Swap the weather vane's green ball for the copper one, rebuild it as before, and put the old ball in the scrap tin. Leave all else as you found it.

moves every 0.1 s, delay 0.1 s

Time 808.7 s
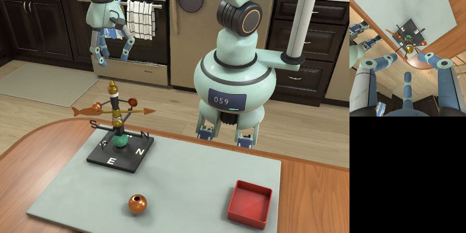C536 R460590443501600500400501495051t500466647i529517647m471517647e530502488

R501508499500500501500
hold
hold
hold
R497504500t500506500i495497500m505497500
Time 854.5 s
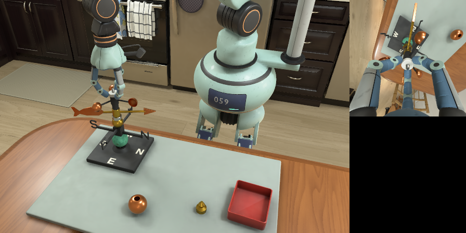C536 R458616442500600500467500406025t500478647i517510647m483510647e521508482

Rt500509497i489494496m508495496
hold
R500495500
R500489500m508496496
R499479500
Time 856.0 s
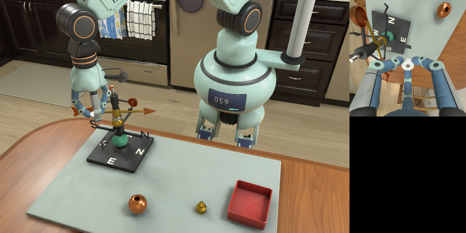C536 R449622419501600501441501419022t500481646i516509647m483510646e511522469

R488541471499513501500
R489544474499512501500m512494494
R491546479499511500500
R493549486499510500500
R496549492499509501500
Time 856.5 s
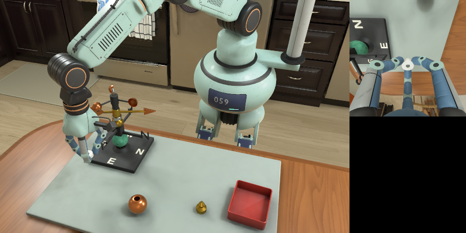C536 R443646405501600500424501435022t500481646i516509646m483510646e501544458

R499548496500508501500
R500546499500506500500
R500535500499504500500t500507497i489494494m510495495
R500524501499503501500t500506497i490496495m508496496
R500513501
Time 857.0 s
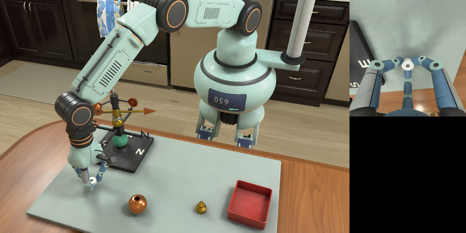C536 R442669403500600500417500445022t500481646i516509646m483510646e497560453

R500507500
Ri490495495m509496496
Rt500508498i489494495m511496496
Rt500509497i488494494m512495495
Ri487493494
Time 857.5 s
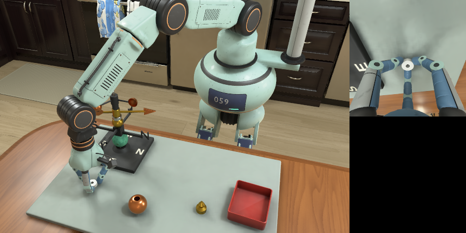C536 R442671404500600500416500445022t500481646i515510646m483510646e496562453

Rt500507497i490495495m510496496
R499501500500500500500t500502499i497498499m503498499
R500498500t500499500i501500500m499500500
R500492500t500496500i503502500m497502500
R500484500t500495500i504503500m496503500
R500471500t500488500i511506500m490506500
R500459500t500491500m492504500
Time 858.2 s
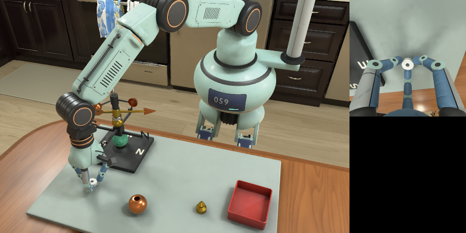C536 R442667404500600500416500445029t500477646i518511646m480512646e497559453

R501452503i507503500
R502449506
R503447509500499500500
R506450513500498499500
R508451517501497499500
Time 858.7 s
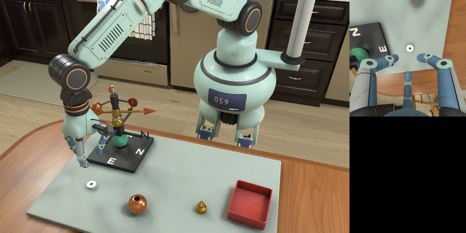C536 R443641406499600499417499445047t500469646i528516646m473516646e502542459

R509453521501497500500
R510454525500497500500
R511456527500497500500
R514462532501496499500
R516470537501496499500
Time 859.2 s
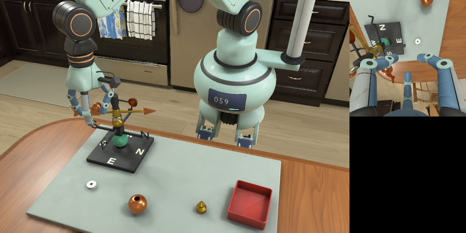C536 R448615418499600499420499440047t500469646i528516646m473516646e511521470

R517481541501496500500
R518492542501497500500
R515499534501498499500
R509502522
R504503510
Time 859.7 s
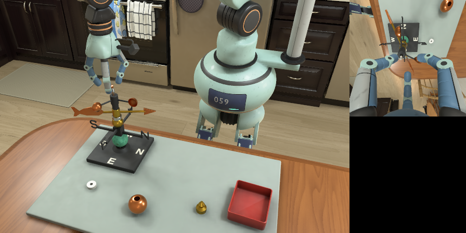C536 R457606439500600500424499435047t500469646i528516646m473516646e523507483

R501503503500499500500
hold
R500501500
hold
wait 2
R500506500t500504500i496498500m504498500
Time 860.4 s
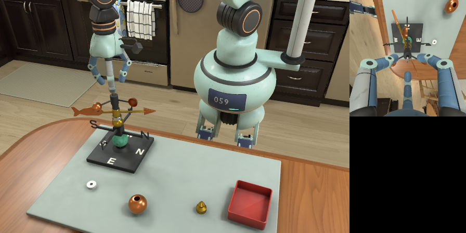C536 R459608442500600500425500434047t500469646i528516646m473516646e524506484

R500513500
R500521500i496498500
R500526500t500504500i496498500m504498500
R500522500i496498500
R500514500t500504500i496498500m503498500
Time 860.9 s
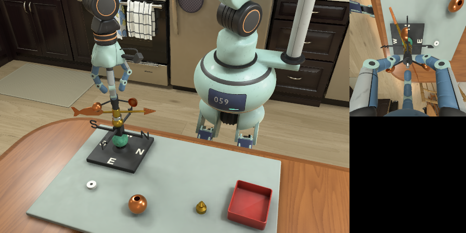C536 R459616442500600500425500434038t500473646i523514646m477514646e521508482

R500507501t500504500i496497500m503498500
Rt500504500i496497500m503498500
R500500500t500504500i496497500m504498500
Rt500504500i496498500m504498500
Rt500504500i496498500m504498500
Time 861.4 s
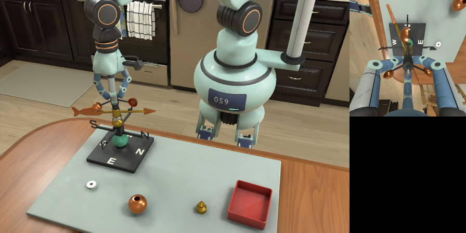C536 R459620442500600500425500434026t500479646i518510647m481511646e519509481

Rt500504500i495498500m504498500
Rt500499500i499499499m500499500
Rt500503499i495497497m504497498
Rt500506497i491495495m509495495
Rt500509496i489494494m511494494
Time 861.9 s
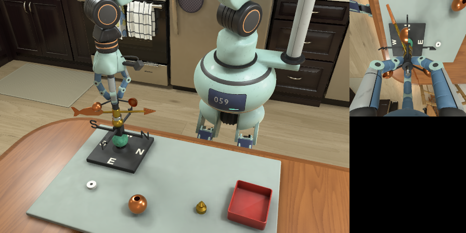C536 R459620442500600500425500434020t500482646i515508646m484509646e519509481

R500499500
R500495500
R500488500t500507497
R501475500
R501464500
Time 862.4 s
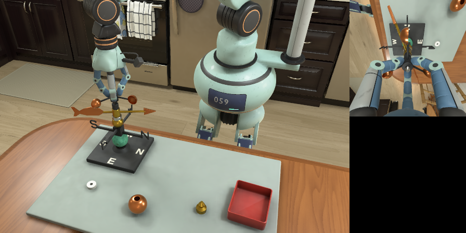C536 R459616442500600500425500434018t500483646i514508646m485509646e520509482

R503462499
R506468495
R516481488
R526495482
R533512478500499499500i491493495
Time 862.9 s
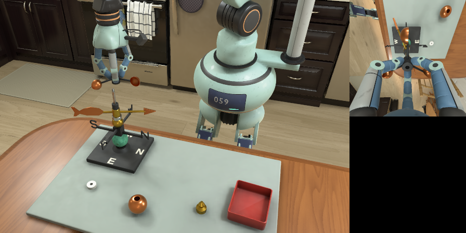C536 R464601438500600500425500434018t500483646i514508646m485509646e528504485

R535524477500498499500
R535531477500498500500
R534533477
R535533477500499500500
R535534477
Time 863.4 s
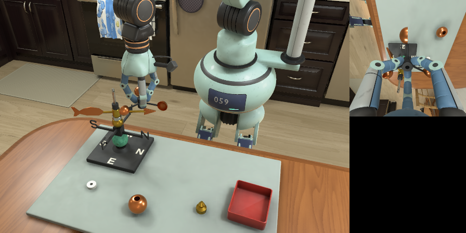C536 R482615426499600500426500432018t500482646i514508646m485509646e532505480

R535533477499498499500
R534533478
R534532478500499500500
R535533478500499500500t500508496m509495496
R535534477499498500500
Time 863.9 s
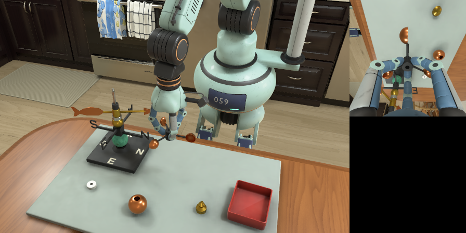C536 R502634413500600501428500430018t500482646i514508646m485509646e533510468

R534534478
R533535479500499499500
R529537481500499499500
R520541487
R509542494499499500500
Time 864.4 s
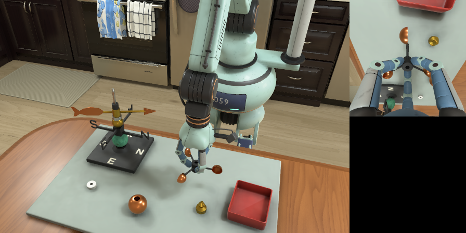C536 R519654402500600501430500429018t500483646i514508646m485509646e537521453

R503536498
R500524499
R500513500
R500507501
hold
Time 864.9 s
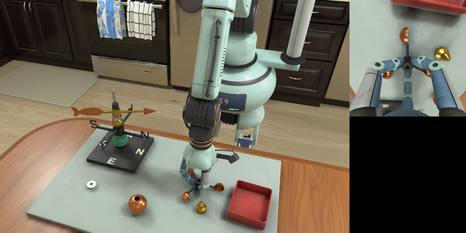C536 R520668401500600500430500428018t500483646i514508646m485509646e535532444

hold
Rt500506498i493495497m507496497
R500498500t500502499i498498499m502499499
R500493500t500499500i501501500m499501500
R499486500t500497500i503502500m497502500
R497475502500499500500t500495500i504502500m496502500
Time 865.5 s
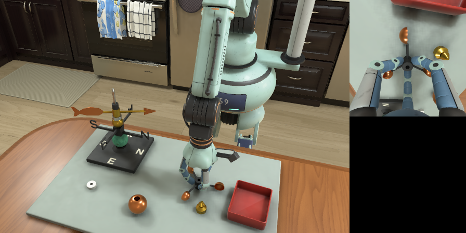C536 R520666401500600500430500428021t500481646i516509647m484510646e535531445

R494465504500498500500t500489500i510506500m491505500
R488460508500496500500t500491500
R481459513500494500500
R473463517501491500500
R468467520501489500500
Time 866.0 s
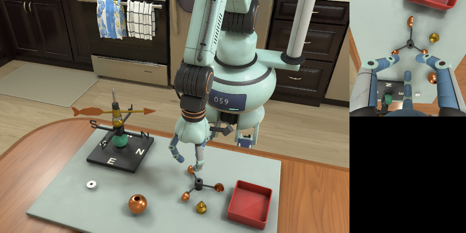C536 R513647405500600499436499423043t500470646i526514646m475515646e536519456

R467470522501489500500
R467471523500489500500
R465471523500489500500
R465471523501489501500
R465472522501489501500
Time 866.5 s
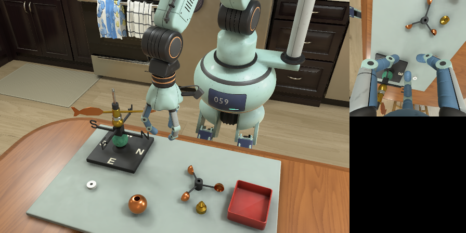C536 R495630418500600499454500411044t500470646i526515646m474515646e532510469

R466472522500489500500
R466472522500489500500
R465471522501488501500
R466472522501488501500
R466473522501489501500
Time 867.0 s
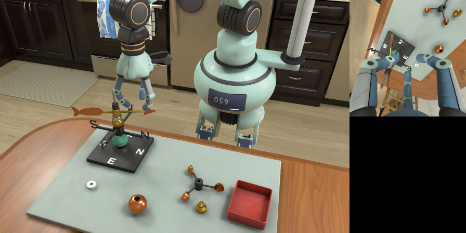C536 R476614430500600500474500403044t500470646i526515646m474515646e530505479

R465480523500490500500
R466488522500490500500
R474496517501492501500
R484501511501495501500
R493503505
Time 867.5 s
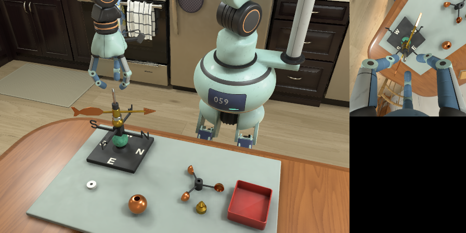C536 R460607441500600500492500400044t500470646i526515646m474515646e525505484

R497503502
hold
hold
hold
R501505499t500504500i496498500m503498500
R501511500
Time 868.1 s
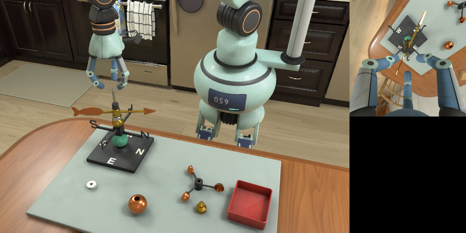C536 R458608442500600500492500400044t500470646i526515646m474515646e523506484

R500520500i496498500m503498500
R500527500t500504500i496498500m503498500
R500531500i496498500m503498500
R500529500t500504500i496498500m503498500
R500521500t500504501i496498500m503498501
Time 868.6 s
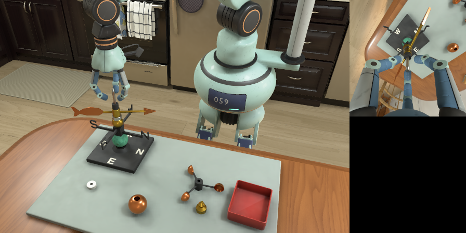C536 R459619442500600500492500400032t500476646i521512647m479512646e520509481

R500512500i496498500m503498501
R500506501t500504500i496497500m504498500
Rt500505500i496497500m505497500
Rt500505500i496497500m505497500
Rt500505500i495498500m505497500
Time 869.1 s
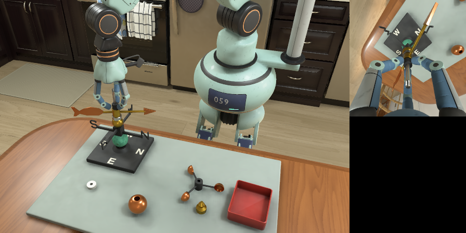C536 R458626442500600500493500400020t500482647i515508647m484509647e517511479

Rt500501499i498499499m502499499
Rt500504498i494497497m506497497
Rt500507496i491494494m510495494
Rt500509495i489493493m512493493
R500499500t500509496i489494494m511494494
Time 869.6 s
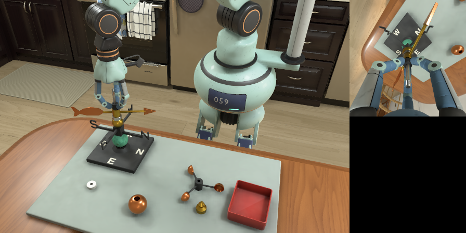C536 R458626442500600500492500400015t500485646i513507647m486508647e517511479

R500495500
R500488500
R500477500
R500466500
R500461499
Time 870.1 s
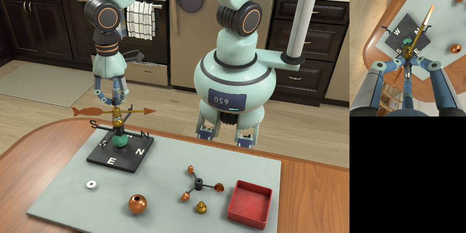C536 R459620442500600500492500400014t500485646i513507646m486508646e519509481

R499463499
R495474497
R490490494
R484508489
R478521485500499500500
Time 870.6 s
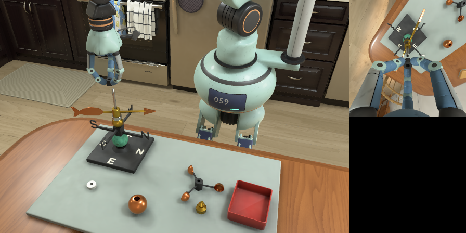C536 R456605441500600500492500400014t500485646i513507646m486508646e523507483

R473530482
R471534481
R470536480
R469536480499499500500
R469537479
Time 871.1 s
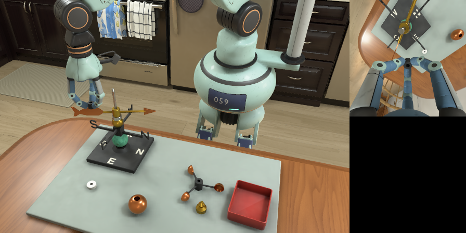C536 R442620431500600501493501400014t500485646i513507646m486508646e507521474

R470538480
R473540482500499501500
R477544486
R484547490
R491549494
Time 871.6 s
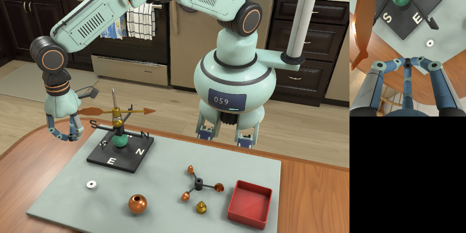C536 R427642421501600501495501400014t500485646i513507646m486508646e493546465

R497548497
R499545499499499501500
R500534500i490493494m510494495
R500523500
R500512500
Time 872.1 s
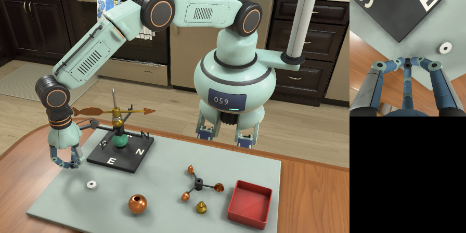C536 R424666419500600500496500400014t500485646i513507646m486508646e488563462

R500506500
R500502500
hold
hold
R500500500t500504498i495497497m505497497
R500498500t500499500i499500500m501500500
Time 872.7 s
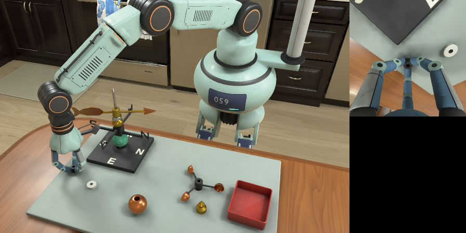C536 R424670419500600500496500400014t500485646i513507646m486508646e487565462

R500493500t500498500i502501500m498501500
R500485500t500496500i503502500m496502500
R500472500t500490500i509505500m491505500
R501461501t500485500i513508500m487507500
R502452502m490506500
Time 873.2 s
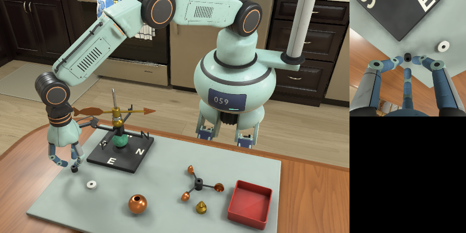C536 R424660419500600500496500400029t500477647i519510646m480511646e488560462

R505450503t500494500
R508448505
R512450508500499500500
R516450511
R519453513501499499500
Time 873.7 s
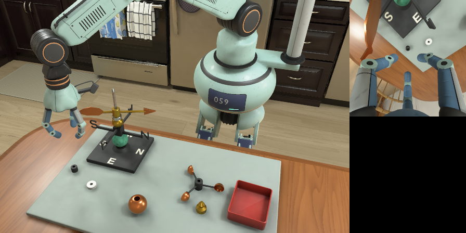C536 R429633422499600499497499400048t500468647i528516646m472516646e495540467

R521454514501498499500
R524457515
R529463519500498499500
R534470522
R537482524501498500500
